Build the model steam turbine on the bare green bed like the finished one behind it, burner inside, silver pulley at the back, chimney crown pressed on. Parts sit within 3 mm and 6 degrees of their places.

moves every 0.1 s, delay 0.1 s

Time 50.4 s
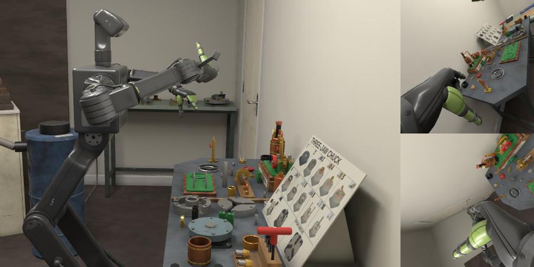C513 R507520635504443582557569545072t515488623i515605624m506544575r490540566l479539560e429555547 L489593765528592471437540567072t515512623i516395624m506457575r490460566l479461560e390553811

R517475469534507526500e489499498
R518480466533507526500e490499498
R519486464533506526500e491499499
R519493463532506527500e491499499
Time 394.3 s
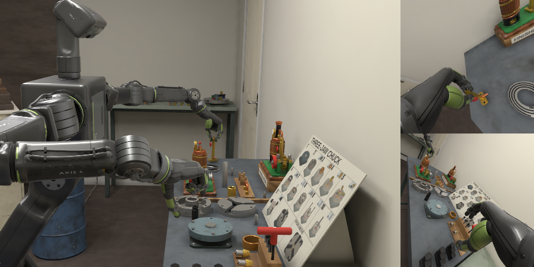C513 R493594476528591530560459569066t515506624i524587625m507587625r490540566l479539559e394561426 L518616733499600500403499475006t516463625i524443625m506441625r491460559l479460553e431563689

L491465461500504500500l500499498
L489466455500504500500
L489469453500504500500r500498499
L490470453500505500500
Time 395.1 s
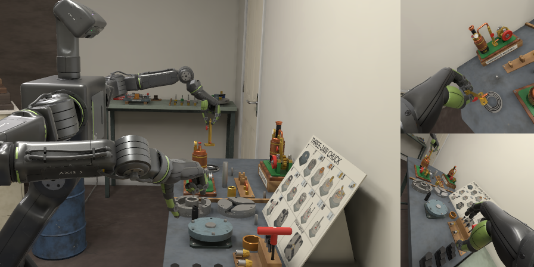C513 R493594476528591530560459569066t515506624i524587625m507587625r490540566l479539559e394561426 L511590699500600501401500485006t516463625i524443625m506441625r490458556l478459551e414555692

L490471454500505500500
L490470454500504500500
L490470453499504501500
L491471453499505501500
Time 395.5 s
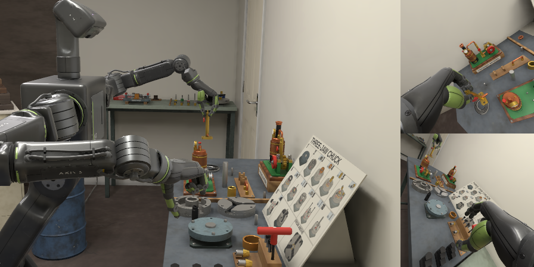C513 R493594475528591530560459569066t515506624i524587625m507587625r490540566l479539559e394561426 L507578679500600502400500491006t516463625i524443625m506441625r490458556l478459551e414554692

L491471453499505500500
L490472453499505500500
L489481454500504501500e522496495
L490497454500504501500
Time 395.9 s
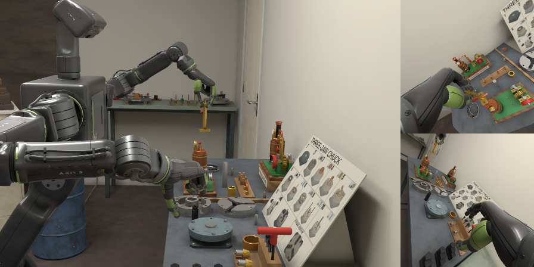C513 R493594475528591530560459569066t515506624i524587625m507587625r490540566l479539559e394561426 L504566659500600501400500498006t516463625i524443625m506441625r490458556l478459551e422555691

L492518464500504500500
L495539481
L497550494
L499553500
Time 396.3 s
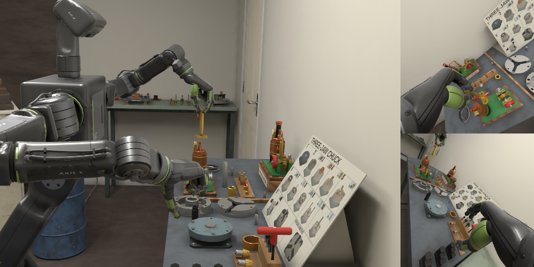C513 R493594475528591530560459569066t515506624i524587625m507587625r490540566l479539559e394560426 L501573644500600501400500502006t516463625i524443625m506441625r490458556l478459551e424555691

L499552502
L499548501
L499542500
L500534500
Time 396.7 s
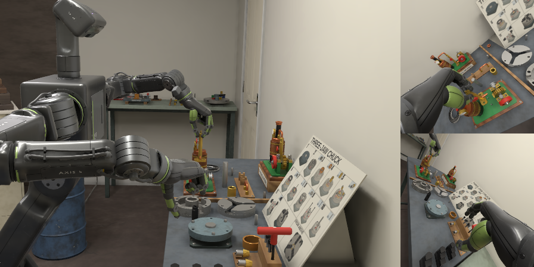C513 R493594475528591530560459569066t515506624i524587625m507587625r490540566l479539559e394560426 L501596644500600501400500503006t516463625i524443625m506441625r490458556l478459551e417556692

L500524501
L499516501
L499508501
L500502500
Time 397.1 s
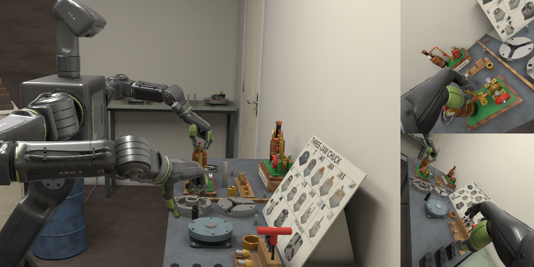C513 R493594475528591530560459569066t515506624i524587625m507587625r490540566l479539559e394560426 L501608644500600501400500503006t516463625i524443625m506441625r490458556l478459551e416557692

hold
hold
hold
hold
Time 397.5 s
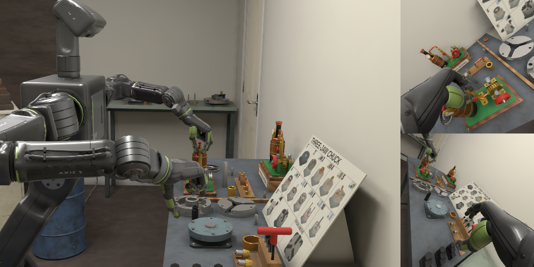C513 R493594475528591530560459569066t515506624i524587625m507587625r490540566l479539559e394560426 L501609644500600501400500503006t516463625i524443625m506441625r490458556l478459551e417557692

L499499500499500500500
L498500500
L498500501498501500500
L499500501
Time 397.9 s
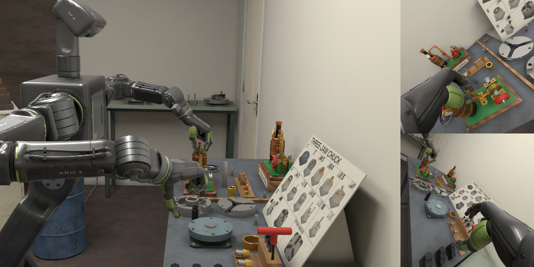C513 R493594475528591530560459569066t515506624i524587625m507587625r490540566l479539559e394560426 L501609644500600500400500503006t516463625i524443625m506441625r490458556l478459551e416557692

hold
hold
hold
hold
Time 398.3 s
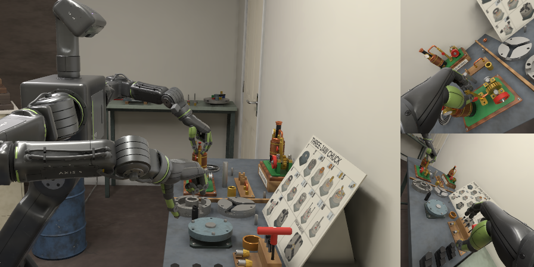C513 R493594475528591530560459569066t515506624i524587625m507587625r490540566l479539559e394560426 L500609644500600499400500504006t516463625i524443625m506441625r490458556l478459551e415556692

hold
L500501500
L500504499
L500504499
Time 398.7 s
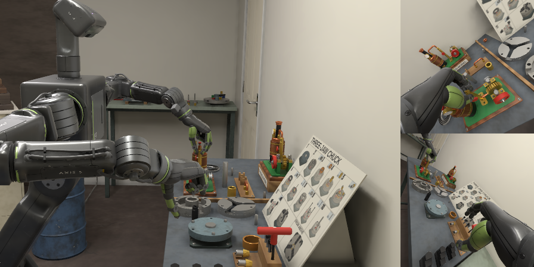C513 R493594475528591530560459569066t515506624i524587625m507587625r490540566l479539559e394560426 L501610644500600499400500504006t516463625i524443625m506441625r490458556l478459551e415556692

L500503500
hold
L499500500
hold
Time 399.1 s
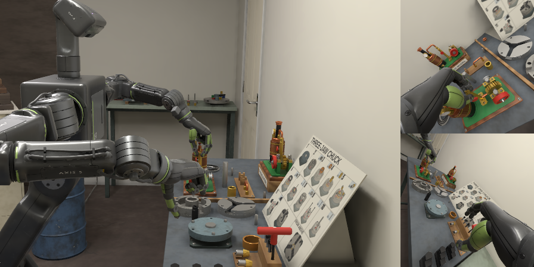C513 R493594475528591530560459569066t515506624i524587625m507587625r490540566l479539559e394560426 L501611644500600499400500504006t516463625i524443625m506441625r490458556l478459551e416557692

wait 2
L499501500500500499500t499490497m499507498r500499499l500499500
L499504500
L499504500
L500503501
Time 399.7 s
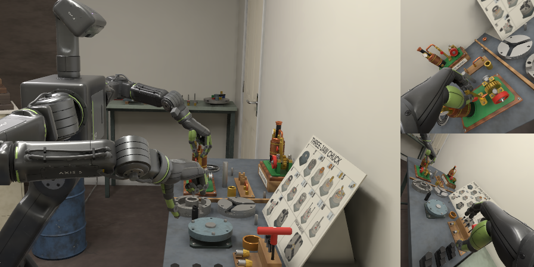C513 R493594475528591530560459569066t515506624i524587625m507587625r490540566l479539559e394560426 L500613644501600499400501504005t515463625i524443625m506442626r490457556l478458551e415557692

hold
hold
L499500500
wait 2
L500500500t500492497i499502499m500505497
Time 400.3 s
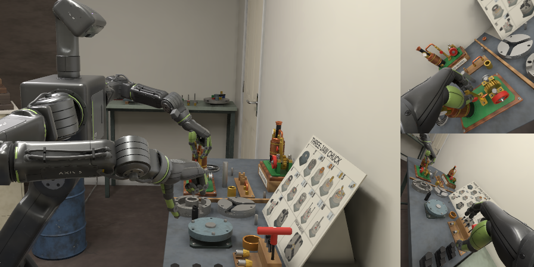C513 R493594475528591530560459569066t515506624i524587625m507587625r490540566l479539559e394560426 L501614644501600499400501504005t515463625i524443625m506442626r490457556l478458551e415557692

Lt500497499i500501500m500502499
Lt500501500i500499500m500499500
Lt500503500i500497500m500497500
Lt500505500i500495500m500495500
L500498500t500508500i500492500m500493500r500502504l501502503
L500491500t500506500i500493500m500496500l500501503
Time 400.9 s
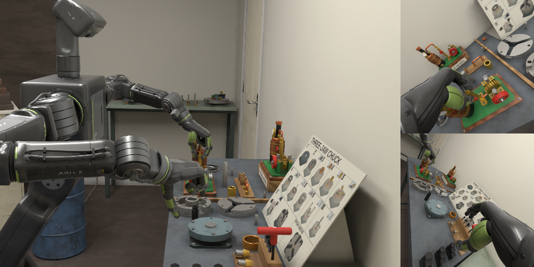C513 R493594475528591530560459569066t515506624i524587625m507587625r490540566l479539559e394560426 L501614644501600499400501504013t515467625i524439625m506438626r490457556l478458551e415557692

L500484500t500503500i500497501m501499500r500502507l500501504
L500481500r500500504l500501502
L500482500i500502500r500500503l501503504
L500486500r500500502l501502503
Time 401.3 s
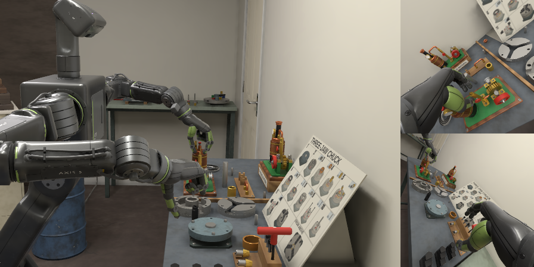C513 R493594475528591530560459569066t515506624i524587625m507587625r490540566l479539559e394560426 L501608644501600499400501504021t515471625i524435626m506435626r490459562l478460555e415556692

L499491500r500500502l501501503
Lr500500502
Lr500500502
Ll500499501
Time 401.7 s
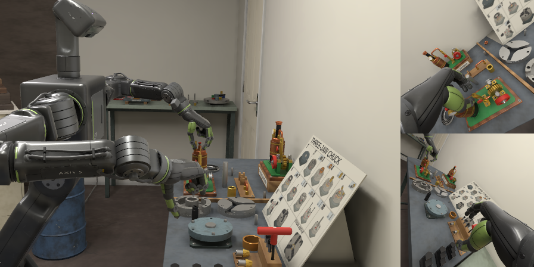C513 R493594475528591530560459569066t515506624i524587625m507587625r490540566l479539559e394560426 L501605644501600499400501504020t515471625i524436625m507436626r490459565l479462559e415556692

Lr500501501
L500499500
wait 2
L502488499i500498500m500499500
L507479497
L522490491501499500500
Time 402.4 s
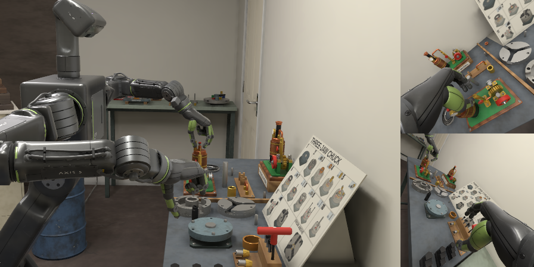C513 R493594475528591530560459569066t515506624i524587625m507587625r490540566l479539559e394560426 L501601644501600499400501504021t515471625i524435625m507435626r490460566l479461559e416556692

L537509484
L546521481501499501500
L547524481501498500500
L546525480
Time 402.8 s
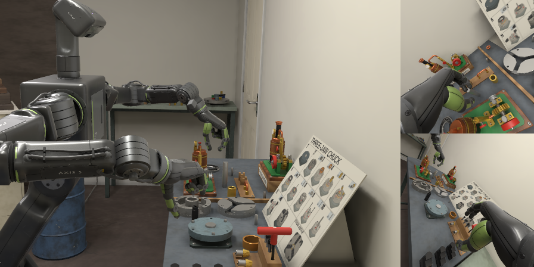C513 R493594475528591530560459569066t515506624i524587625m507587625r490540566l479539559e394560426 L517606638500600500400500502022t515471625i524434625m507435626r490460566l479461559e432563689

L544524481501498500500
L542523482e538516475
L539521483e533513475
L530521487500499499500e524512479
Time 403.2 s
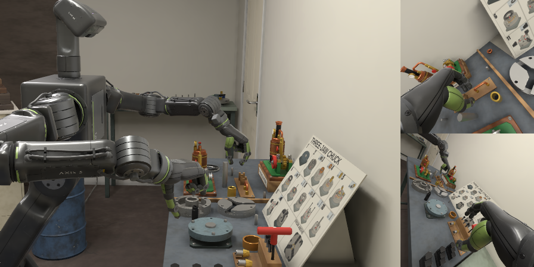C513 R493594475528591530560459569066t515506624i524587625m507587625r490540566l479539559e394560426 L537616630499600501400499500022t515471625i524434625m507435626r490460566l479461559e451572679

L520520492e515510485
L509516497501499499500
L502511500
L499506501
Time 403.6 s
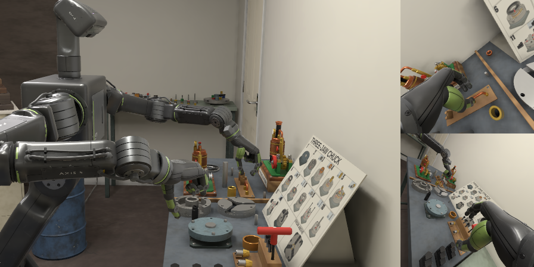C513 R493594475528591530560459569066t515506624i524587625m507587625r490540566l479539559e394560426 L544624627499600502400499499022t515471625i524434625m507435626r490460566l479461559e459576672

hold
hold
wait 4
L499498502
hold
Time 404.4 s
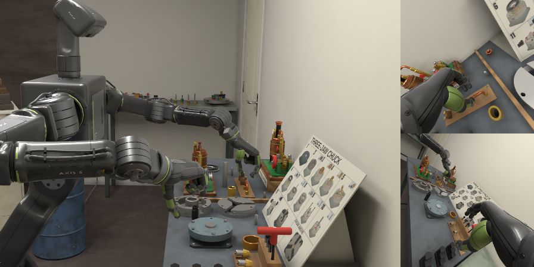C513 R493594475528591530560459569066t515506624i524587625m507587625r490540566l479539559e394560426 L544625627500600502400500499022t515471625i524434625m507435626r490460566l479461559e459577672

hold
hold
L498505501499500500500
L497512501
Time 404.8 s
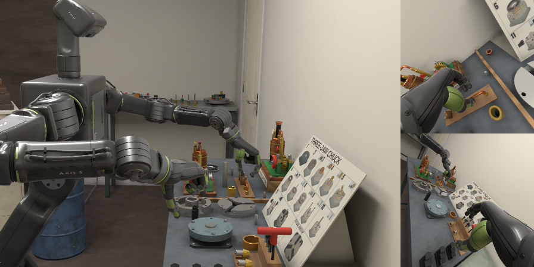C513 R493594475528591530560459569066t515506624i524587625m507587625r490540566l479539559e394560426 L544625627500600501400500499022t515471625i524434625m507435626r490460566l479461559e459577672

L497514502
L498512501
L499509501
L499506500
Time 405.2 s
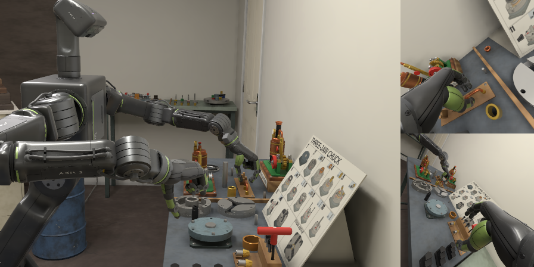C513 R493594475528591530560459569066t515506624i524587625m507587625r490540566l479539559e394560426 L544631627499600501400499499022t515471625i524434625m507435626r490460566l479461559e458579672

L500502500
hold
L499499501
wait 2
L499499500t500494500i500505500m500506500
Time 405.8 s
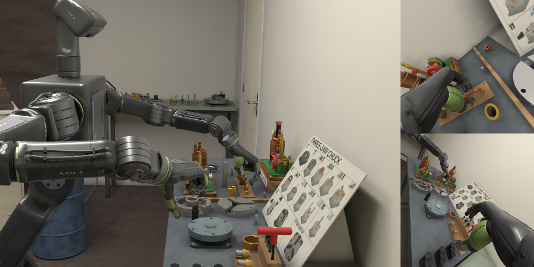C513 R493594475528591530560459569066t515506624i524587625m507587625r490540566l479539559e394560426 L544632627499600501400499499022t515471625i524434625m507435626r490460566l479461559e458580672

L499499499
Lt500494500i500505500m500506500
Lt500494500i500505500m500506500
Lt500495500i500505500m500506500
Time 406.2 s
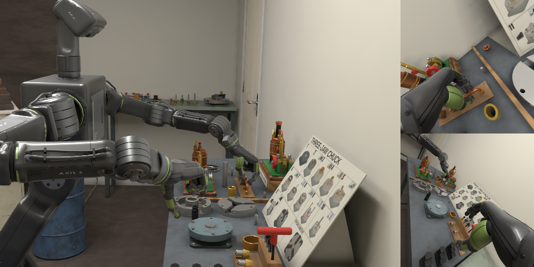C513 R493594475528591530560459569066t515506624i524587625m507587625r490540566l479539559e394560426 L544632627499600501400499499010t515465625i524439625m507441626r490460566l479461559e458580671

Lt500494499i500505500m500506499
Lt500499499i500505500m500501499
Lt500497499i500503500m500503499
Lt500492498i499502499m499505498r500500499
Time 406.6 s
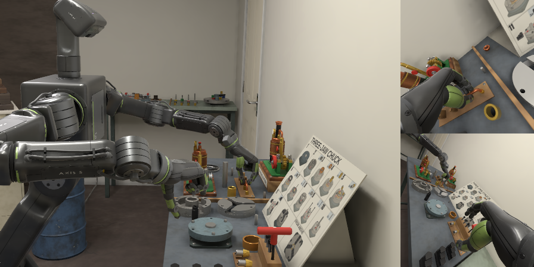C513 R493594475528591530560459569066t515506624i524587625m507587625r490540566l479539559e394560426 L544632627500600501400500499005t515464625i524444626m507444626r490460566l479461559e458580671

Lt501487496i499503498m499506497r500500497l500500498
Lt501485496i499504498m499506497
Lt501487496r500500497l501500497
Lm500507497r500500497
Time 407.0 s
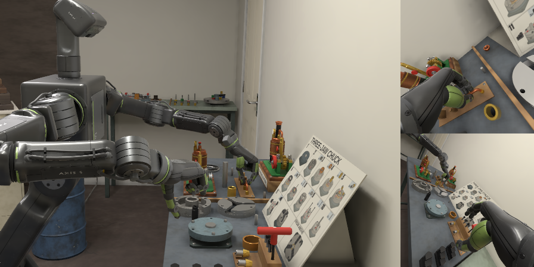C513 R493594475528591530560459569066t515506624i524587625m507587625r490540566l479539559e394560426 L544632627499600501400500499003t515462625i524444625m506444626r490460563l479461558e458580671

Lr500500497l501499498
Lr500500497l500500498
hold
Lr500500497l500500498
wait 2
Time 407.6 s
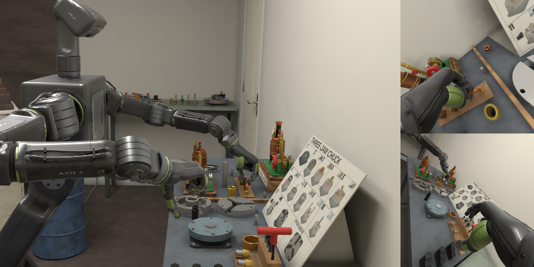C513 R493594475528591530560459569066t515506624i524587625m507587625r490540566l479539559e394560426 L544632627499600501400499499003t515462625i524444625m507444626r491460559l479460554e458580671

L499494500i498505498r499499498l500499498
L499487500
L499478501
L497471502i500502499r500498499l500499499
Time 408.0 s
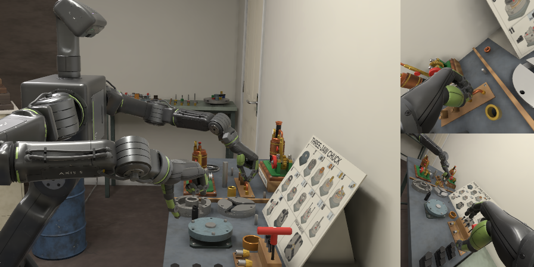C513 R493594475528591530560459569066t515506624i524587625m507587625r490540566l479539559e394560426 L544629627499600501400499499000t515456623i523447624m507448624r490459557l478459552e458579672

L492460505
L485453509
L475456515499501500500r500499500e483478519
L467462520499502501500
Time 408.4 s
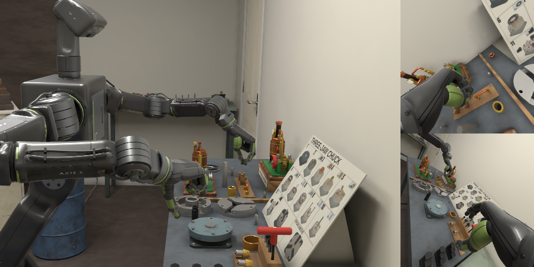C513 R493594475528591530560459569066t515506624i524587625m507587625r490540566l479539559e394560426 L540612629500600501400500499000t515456623i523446624m507448624r490458556l478458551e456574675

L460471524
L456476527500501502500t500497499i500501500m499502499r500499499
L455480528499501502500t500499500i500499501m499501500r500500501l500500501
L456481527499502502500r500501502l501501502
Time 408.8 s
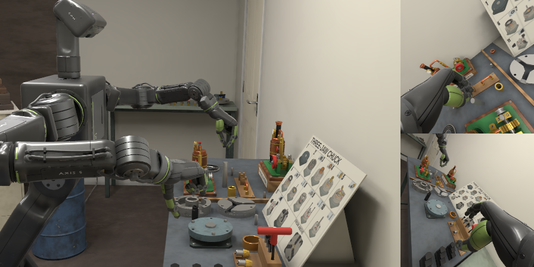C513 R493594475528591530560459569066t515506624i524587625m507587625r490540566l479539559e394561426 L522600639498600500400498501000t515456623i524446624m506448624r490457556l478458551e442565685

L458482525t500499500m500501500r500501503l501501503
L461485523500502501500i500501499r500501503
L470496518t500496499i500502499m500502499
L481507512t500497499r499500500
